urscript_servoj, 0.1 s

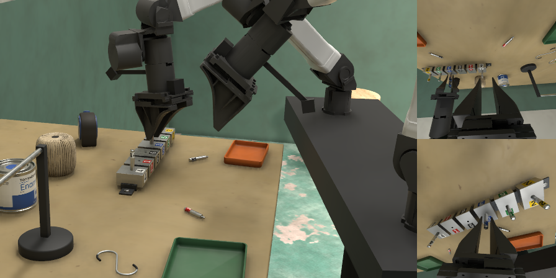R joints 27 50 59 75 81 -112, 489 -101 56, -13 11 -99, -67 -74 1, 18. L joints 40 -3 120 28 109 26, 359 98 145, 63 -9 -77, 14 99 0, 24. Camera 419 1121 461, -4 -95 -32, -100 2 4
servoj([0.4632, 0.8754, 1.0324, 1.3042, 1.4129, -1.9513]) # right
rq_move(195) # right
servoj([0.7022, -0.0441, 2.0896, 0.4884, 1.9093, 0.4511]) # left
rq_move(175) # left

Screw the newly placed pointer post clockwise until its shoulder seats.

servoj([0.4617, 0.8755, 1.0323, 1.3123, 1.4129, -1.9554]) # right
